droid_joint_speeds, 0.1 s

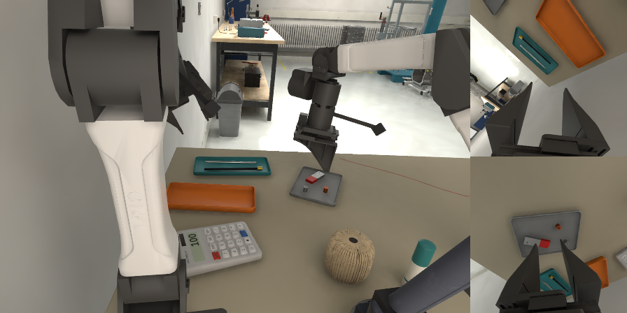R joints 31 40 64 78 81 -34, 403 -93 65, -9 12 -99, -90 42 13, 42. L joints 3 -3 96 57 79 27, 397 233 188, 48 -21 -85, -26 89 -37, 58. Camera -204 250 425, 87 -16 -47, -16 -99 3

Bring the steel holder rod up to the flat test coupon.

[0.15, 0.00, 0.00, 0.03, 0.55, 1.64, 0.45, 0.07, 0.72, -0.85, 0.36, -0.22, 1.00, 0.23]
